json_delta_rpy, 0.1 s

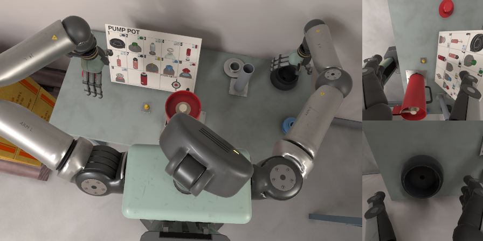R 633 -481 94, -1 -1 -100, 17 99 -1, 126, tips 0 -89 137, 23 87 138, 0 87 139, -23 87 138. L 447 325 334, 1 0 -100, 98 -22 1, 126, tips 0 87 137, 23 -86 139, 0 -86 139, -23 -86 139. Base. Camera 0 15 1225, 30 1 -95, 5 -100 0

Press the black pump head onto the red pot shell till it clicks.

{"right": {"position": {"x": -0.2, "y": -0.1, "z": -1.6}}}
